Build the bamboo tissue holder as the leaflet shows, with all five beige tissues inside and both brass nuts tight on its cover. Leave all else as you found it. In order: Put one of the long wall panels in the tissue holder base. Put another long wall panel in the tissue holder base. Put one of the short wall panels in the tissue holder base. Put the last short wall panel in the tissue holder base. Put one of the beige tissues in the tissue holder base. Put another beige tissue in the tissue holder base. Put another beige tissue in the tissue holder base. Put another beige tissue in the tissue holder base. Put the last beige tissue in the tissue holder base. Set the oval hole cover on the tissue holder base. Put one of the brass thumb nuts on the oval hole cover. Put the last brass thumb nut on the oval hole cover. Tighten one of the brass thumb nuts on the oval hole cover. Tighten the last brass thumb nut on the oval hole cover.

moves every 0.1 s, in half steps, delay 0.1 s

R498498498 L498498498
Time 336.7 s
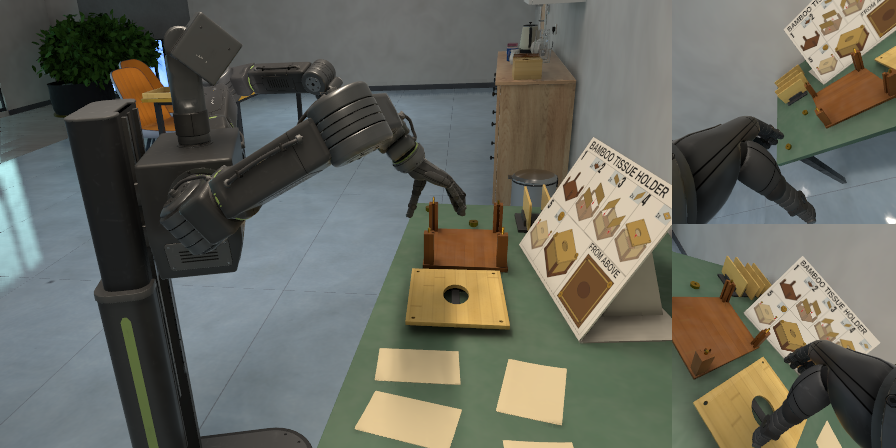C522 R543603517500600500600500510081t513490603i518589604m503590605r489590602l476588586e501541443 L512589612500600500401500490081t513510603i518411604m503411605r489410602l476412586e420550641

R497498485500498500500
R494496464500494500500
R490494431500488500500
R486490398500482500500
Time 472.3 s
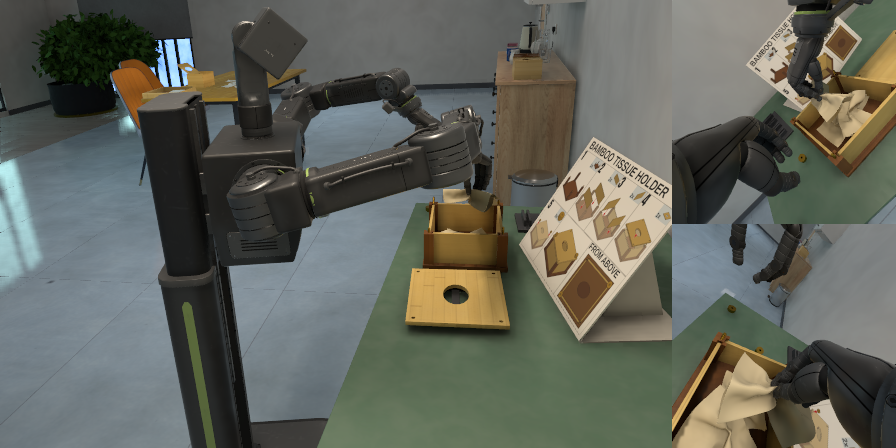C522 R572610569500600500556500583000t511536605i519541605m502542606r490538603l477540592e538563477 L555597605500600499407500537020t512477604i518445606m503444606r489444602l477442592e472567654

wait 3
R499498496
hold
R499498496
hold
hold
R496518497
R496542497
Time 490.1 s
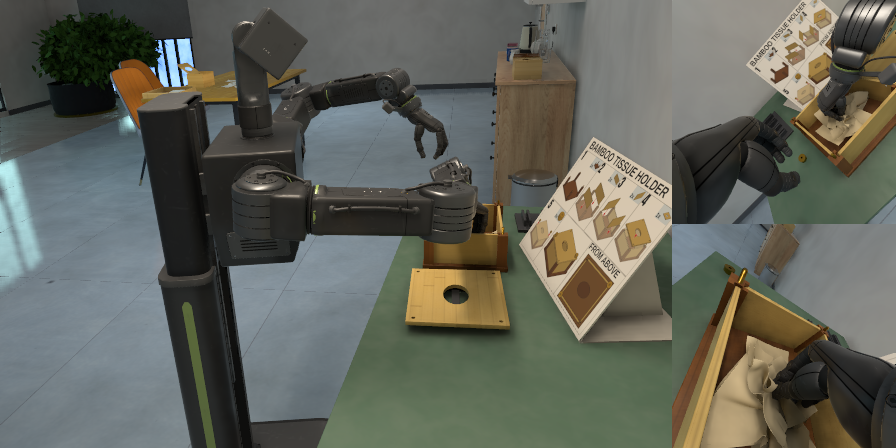C522 R571639565500600500569500572000t511535606i518543606m502544606r489541602l476542592e539588474 L555597605500600499407500537020t512477604i518445606m503444606r489444602l477442592e472567654

Rt502485499i499515500m501513499r500514500
Rt501485499i500513499m500509499
Rt500493499i500507500m500503499r501505499l501506499
Rt500498500i500501500m500501500
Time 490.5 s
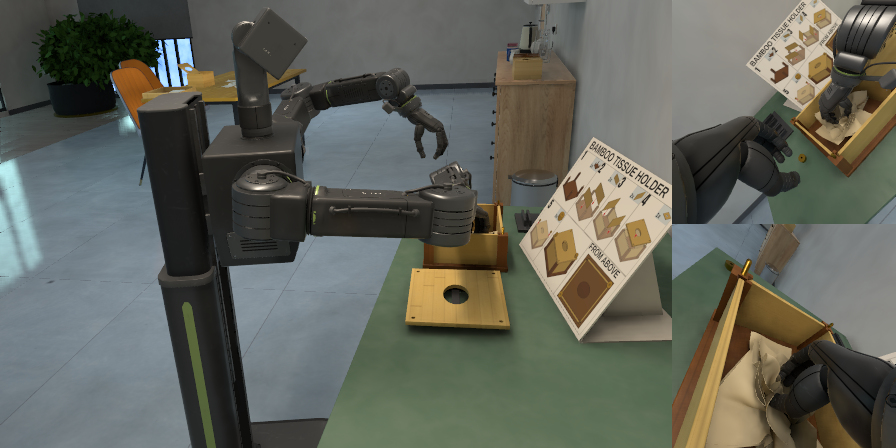C522 R571640565500600500570500572021t513523604i518557605m503557605r489556602l476556592e539588474 L555597605500600499407500537020t512477604i518445606m503444606r489444602l477442592e472567654

hold
Rl500501500
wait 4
R499498496
hold
hold
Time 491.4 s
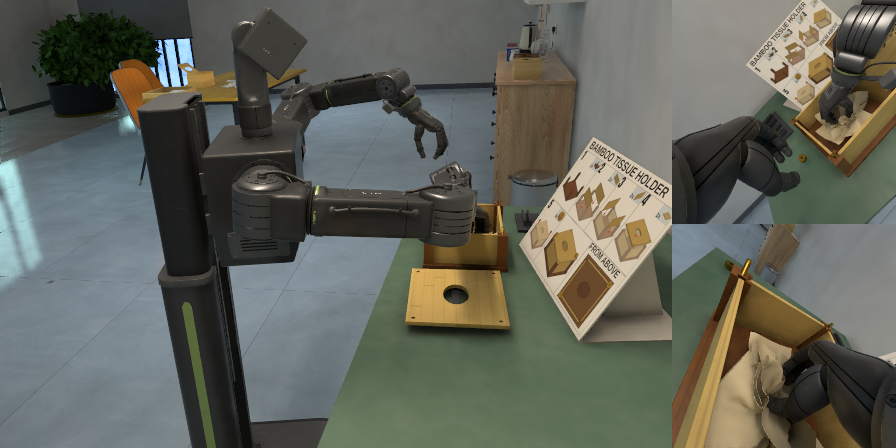C522 R571640565500600500570500572024t513521604i518558605m503558605r490558602l477560592e539588474 L555597605500600499407500537020t512477604i518445606m503444606r489444602l477442592e472567654

hold
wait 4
R496476497t500495500i500506500m500505500r500506500l500505500
R496452497t500493500i500507500m500507500r500507500l500507500
R498416498
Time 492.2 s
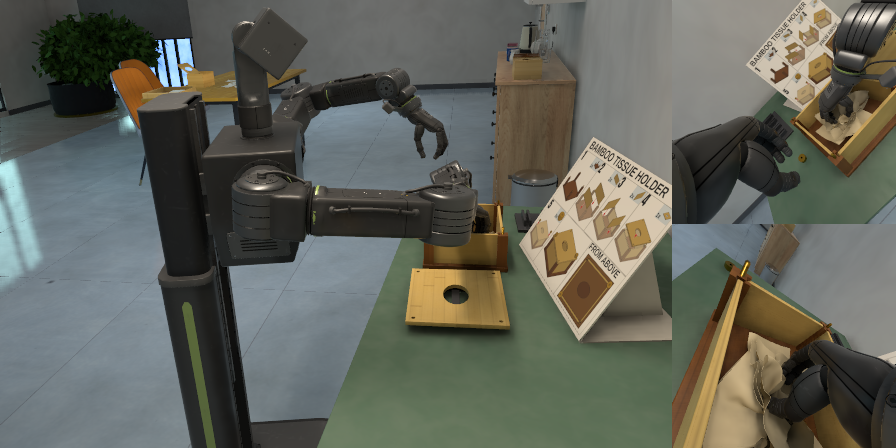C522 R571639565500600500570500572029t513519604i518560605m503560605r490561602l477562592e539588474 L555597605500600499407500537020t512477604i518445606m503444606r489444602l477442592e472567654

R497392493500502500500
R496386479500508500500e501438484
R494398456500518500500t500498500i500502500m500502500r500502500l500502500e498440465
R492426430500530500500t500492500i500507500m500507500r500508500l500507500e495454446
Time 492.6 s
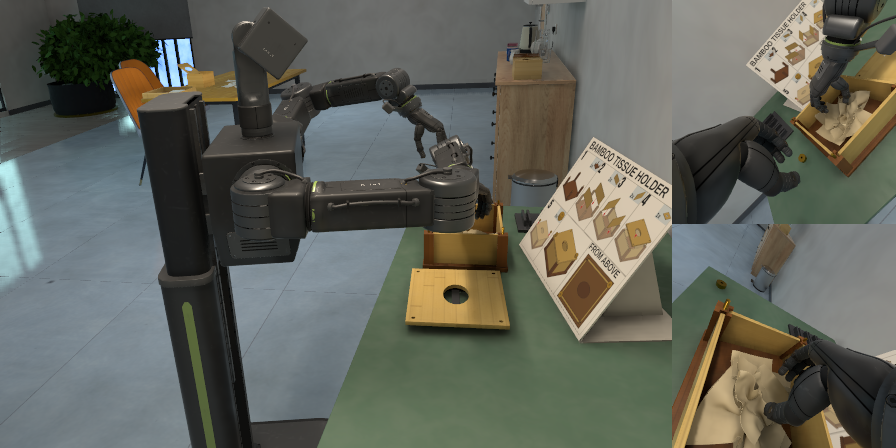C522 R571623563500600500571500570038t513514604i518565605m503565605r490565602l477567592e540581472 L555597605500600499407500537020t512477604i518445606m503444606r489444602l477442592e472567654

R492450409500540500500t500487500i500513500m500513500r500513500l500510500e491460433
R490470395500544500500t500483500i500516500m500516500r500514500l500512498e487456427
R489480388500548498500t500483499i500516499m500518500r500517500l500512496e479440421
R490490386500550498500t500487499i500511499l500510495e474432426
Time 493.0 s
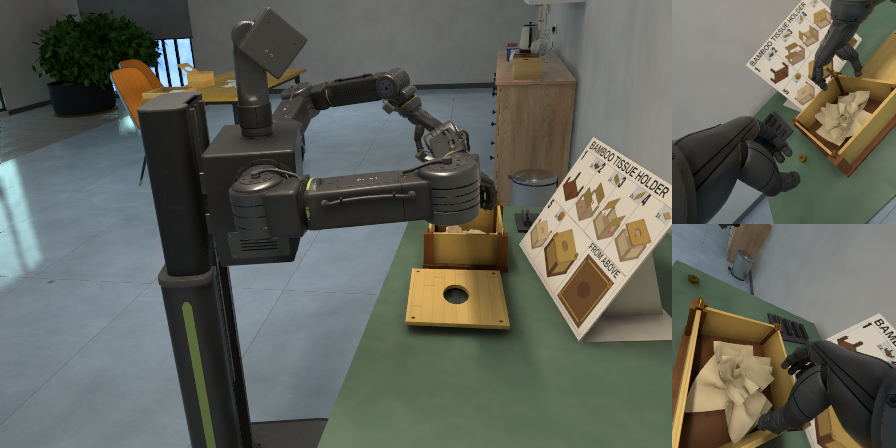C522 R570615550501600501584499555068t513499605i518580605m503580605r489579602l476579590e539573463 L555597605500600499407500537020t512477604i518445606m503444606r489444602l477442592e472567654

R490498386500550498500i500506499r500508500e469426434
R490508386500550500500i500503500e465428435
R488518384500550500500m500501500e463432445
R488530382500550500500e464446449
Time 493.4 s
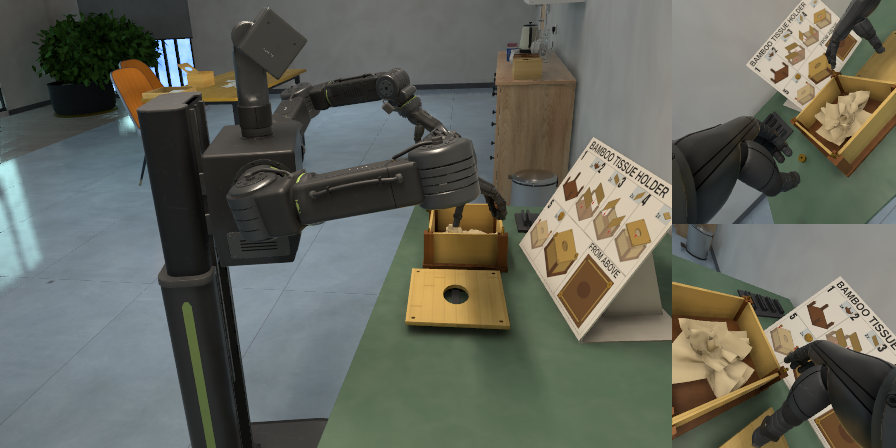C522 R569615533503600501595497531081t513490603i518589604m503589605r489590602l477585587e535563451 L555597605500600499407500537020t512477604i518445606m503444606r489444602l477442592e472567654

R488542382500550500500e466452453
R488550382500552500500e469470456
R488556384500550500500e472476463
R489560388500548500500e479494468
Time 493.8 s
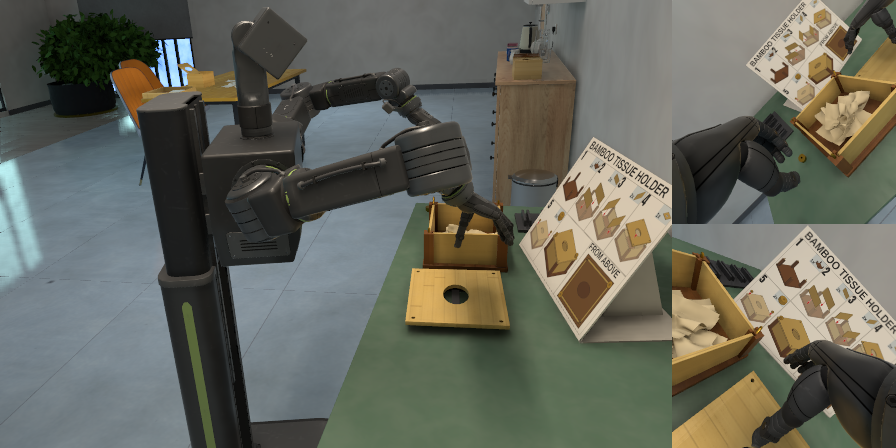C522 R567622515503600501600497505081t513489603i518587605m503590605r489590602l477586587e529555443 L555597605500600499407500537020t512477604i518445606m503444606r489444602l477442592e472567654

R490564399498544500500e486508465
R493560428498532500500e498522479
R494554456e505528493
R495536481e506518499
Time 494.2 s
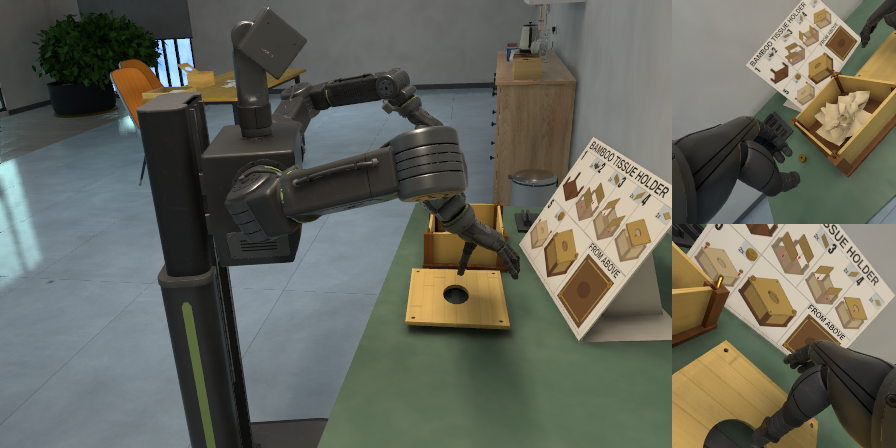C522 R566631501503600500598497483081t513489603i518587605m503590605r489590602l477586587e526555438 L555597605500600499407500537020t512477604i518445606m503444606r489444602l477442592e472567654

R497520493
hold
R498502498
hold
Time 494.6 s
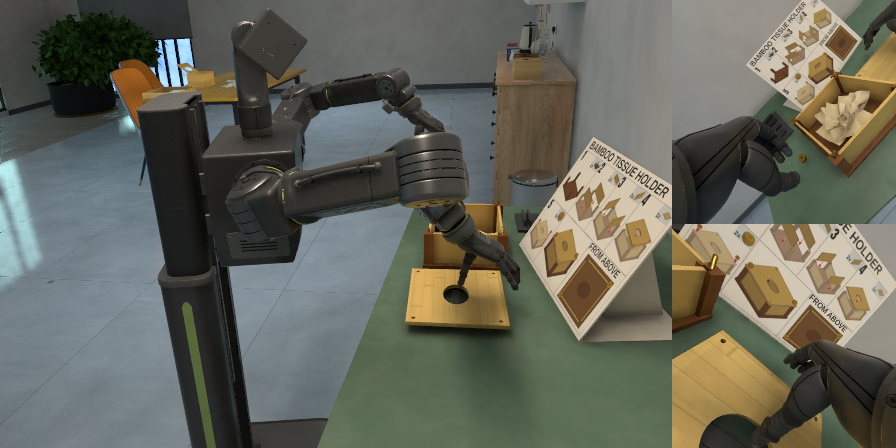C522 R566635500503600499598497481081t513489603i518588605m503590605r489590602l477586587e527557437 L555597605500600499407500537020t512477604i518445606m503444606r489444602l477442592e472567654

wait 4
R498506498
R498514498
R498526498500500498500
R498534498
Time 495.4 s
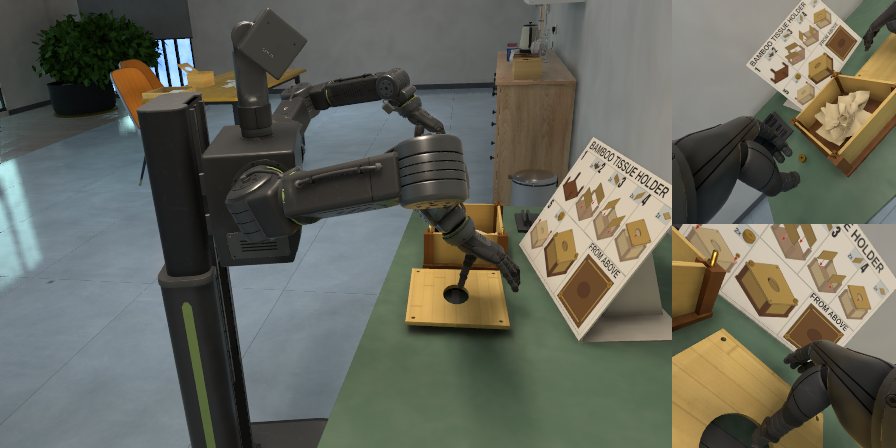C522 R566636500503600499598496481081t513489603i518588605m503590605r489590602l477586587e527558438 L555597605500600499407500537020t512477604i518445606m503444606r489444602l477442592e472567654

R498536498
R498530500
R498520500
hold
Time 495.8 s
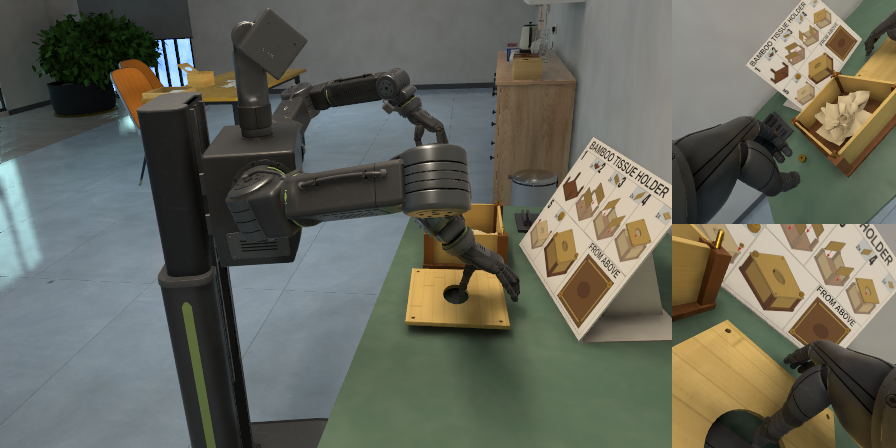C522 R566641500504600499598496481081t513489603i518588605m503590605r489590602l477586587e529562438 L555597605500600499407500537020t512477604i518445606m503444606r489444602l477442592e472567654

hold
Rt500508502i500497501m500497500r500497500l500497501
Rt500510502i500495501m500495500r500495500l500496502
Rt500509501i500495500r500495500l500495502
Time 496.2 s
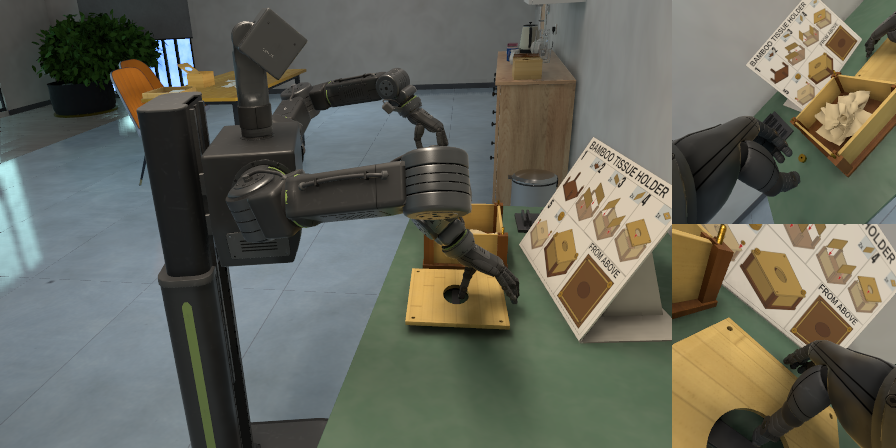C522 R566642500504600499598496481081t513493604i518586605m503588605r489588602l477584588e529563438 L555597605500600499407500537020t512477604i518445606m503444606r489444602l477442592e472567654

Ri500498500m500495500r500495500l500495502
Rt500503500i500502499m500495500r500495500l500495502
Rt500498500i500507498m500495500r500495500l499495501
Rm500495500r500495500l499495500
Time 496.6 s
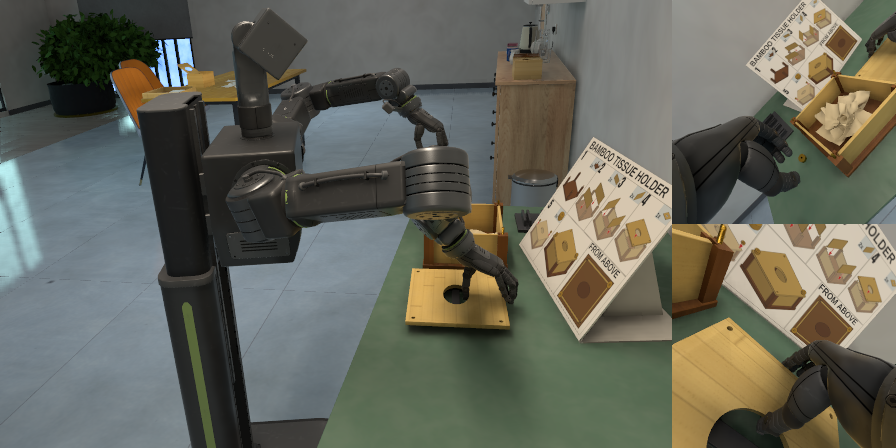C522 R566642500504600499598496481069t513499605i517580607m503582605r490581602l478575592e529563438 L555597605500600499407500537020t512477604i518445606m503444606r489444602l477442592e472567654

Rm500495500r500495500
Rm500495500r500495500
Rm500495500r500495500l500497500
Rm500495500r500495500l500495500
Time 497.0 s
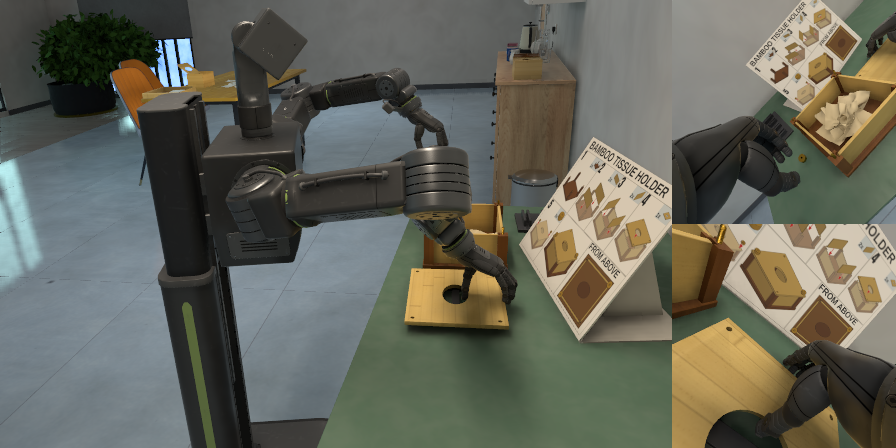C522 R566642500504600499598496481072t513497605i517585606m503576605r490576602l477570592e529563438 L555597605500600499407500537020t512477604i518445606m503444606r489444602l477442592e472567654

Rt500517501i500494501m500497499r500501500l500508499
Rt501535498i500485502m500494499r500503500
Rt502548492i499478502m500490498
Rt502543493m500485498r501492500
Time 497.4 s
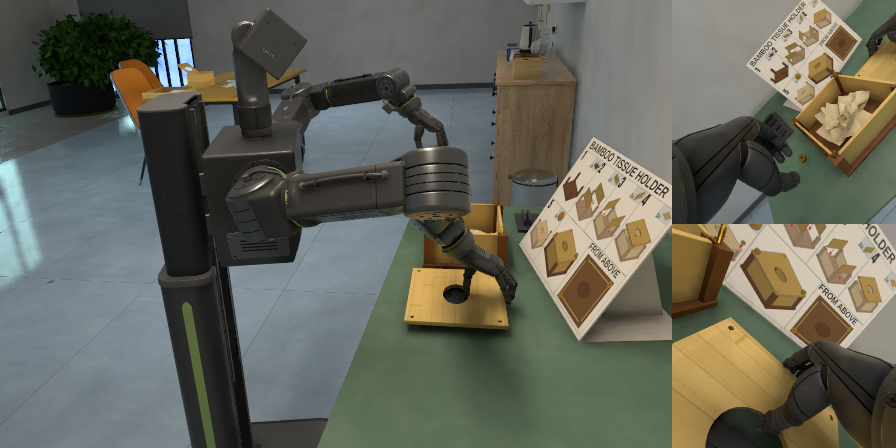C522 R566642500504600499598496481064t513501605i517579607m503577605r489578602l476577591e529563438 L555597605500600499407500537020t512477604i518445606m503444606r489444602l477442592e472567654

Rt502542492i500482501m501484498l500499500
Rr500491500
Rt502543492
Rr500492500
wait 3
R498480498
R498456498e489470496
R498420498e479450492
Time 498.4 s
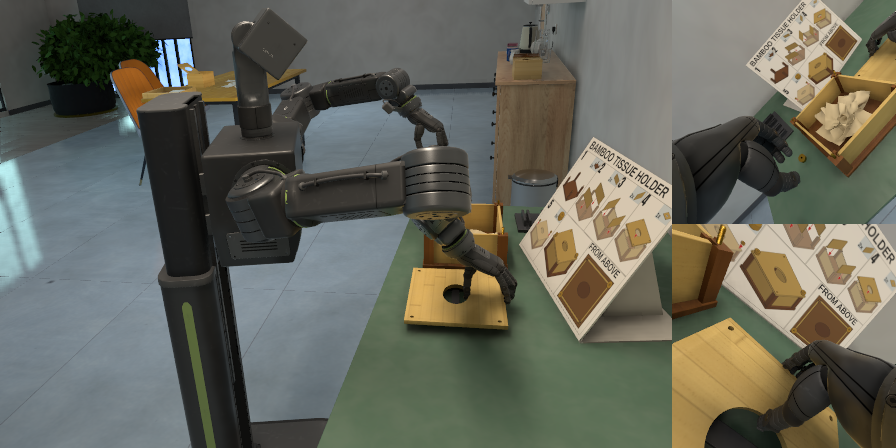C522 R566642500504600499598496481063t514501605i517577607m503576605r489576602l477577591e529562438 L555597605500600499407500537020t512477604i518445606m503444606r489444602l477442592e472567654

R498392500e470436487
R498374500t500543492i500484501e461418491
R498370500e454410496
R498384500e458422497
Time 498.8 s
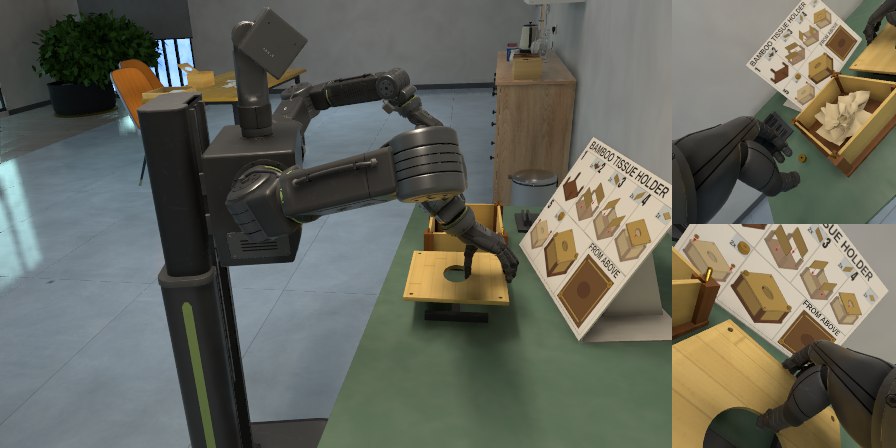C522 R566625499505600499598495481063t514501605i517577607m503576605r489576602l477577591e523550436 L555597605500600499407500537020t512477604i518445606m503444606r489444602l477442592e472567654

R498406500e464444496
R498440498e478468496
R498468498e488484498
hold
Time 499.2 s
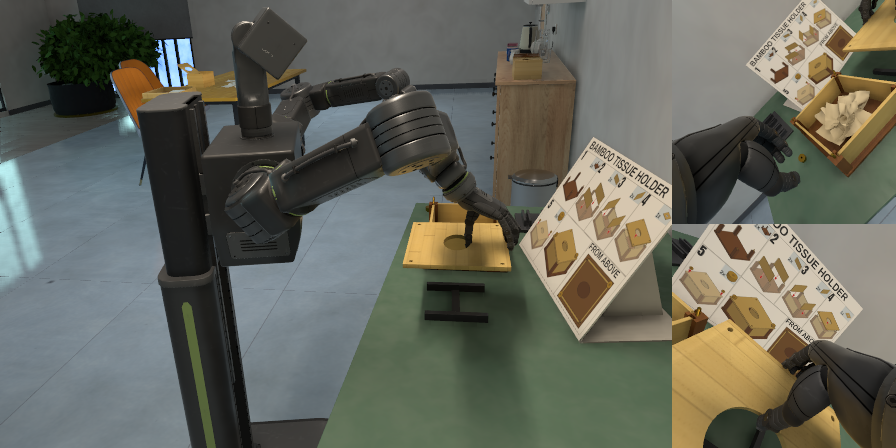C522 R566612500505600499598495481063t514501605i518577607m503576605r489576602l477577591e519543436 L555597605500600499407500537020t512477604i518445606m503444606r489444602l477442592e472567654

Rt499543491r501492500
hold
hold
B500501501
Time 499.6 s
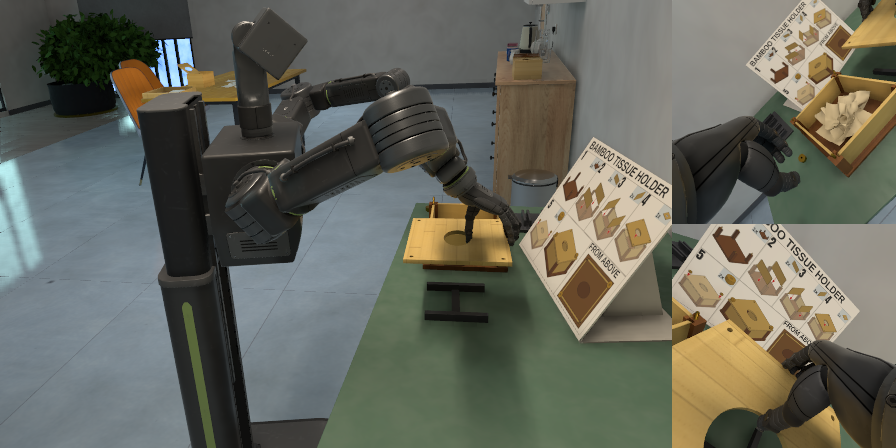C522 R566611500504600499598496481063t513501605i518577607m504576605r490576602l477577591e519542436 L555597605500600499407500537020t512477604i518445606m503444606r489444602l477442592e472567654

B503508510
B508520527
R499498506500500502500 B513534544
B516544556
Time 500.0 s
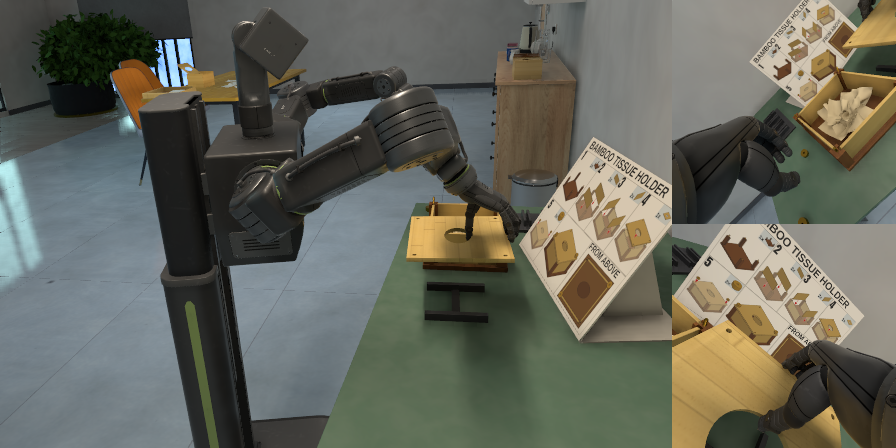C522 R568611506505600500599495485063t512501605i518577607m504576605r490576602l477577591e523542442 L553596611500600500406500534020t512477604i518445606m503444606r489444602l477442592e469567659

B517548561
B516545558
B513536547
R496496489 B509524531
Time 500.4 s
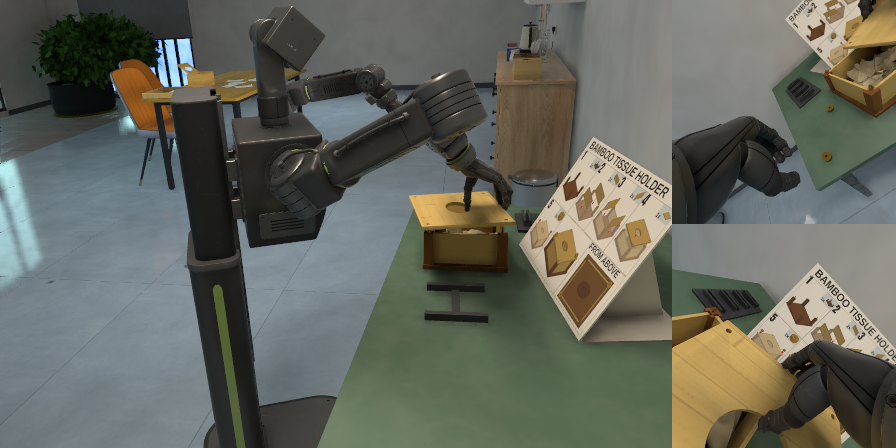C522 R576611550504600500600496502063t512501605i518577607m504576605r490576602l477577591e542542476 L544598650500600499402500517020t512477604i518445606m503444606r489444602l477442592e451567680

B504510513
hold
hold
Rt502543492i499485500r500492500
